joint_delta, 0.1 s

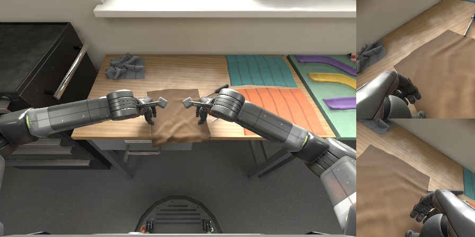R joints 48 35 -60 116 29 -84 68, 456 -86 813, -6 15 -99, 100 0 -6, 23, tips 15 28 124, 21 65 125, 4 66 125, -13 66 122, -28 68 109. L joints 67 43 -83 117 37 -72 82, 455 103 811, -7 -16 -98, -100 0 7, 22, tips 15 -29 124, 21 -65 125, 4 -65 125, -12 -66 122, -28 -68 109. Torso joints 260. Base. Head 0 52. Camera 101 1 1337, 56 0 -83, 0 -100 0

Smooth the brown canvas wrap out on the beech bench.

R488518499502493539483499t500500500i500500500m500501500r500500500l500500500 L484488496509457481538501t500500500i500500500m500499500r500499500l500500500 B500500500 E499500
